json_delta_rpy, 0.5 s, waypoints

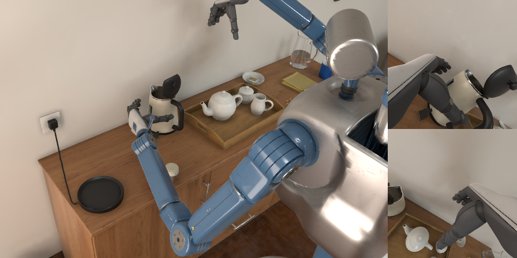R 829 -226 1264, 0 -2 -100, 100 0 0, 136, tips 21 -16 175, 30 148 177, 6 149 178, -18 150 173, -40 147 146. L 862 128 937, 34 -93 -17, -94 -34 -1, 136, tips 21 25 170, 30 -158 172, 6 -158 173, -18 -159 167, -40 -156 140. Camera -334 979 2039, 57 -53 -64, -64 -77 7

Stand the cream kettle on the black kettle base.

{"right": {"position": {"x": 0.3, "y": 0.0, "z": 0.1}}, "left": {"position": {"x": 24.6, "y": -63.6, "z": -2.6}, "rotation": {"roll": 0.1, "pitch": 0.0, "yaw": 0.3}, "thumb": {"thumb_x": 0.0, "thumb_y": -9.5, "thumb_z": 5.2}, "index": {"index_x": 0.0, "index_y": 9.6, "index_z": 5.2}, "middle": {"middle_x": 0.0, "middle_y": 9.5, "middle_z": 5.2}, "ring": {"ring_x": 0.0, "ring_y": 8.2, "ring_z": 5.2}, "little": {"little_x": 0.1, "little_y": 8.7, "little_z": 5.5}}}
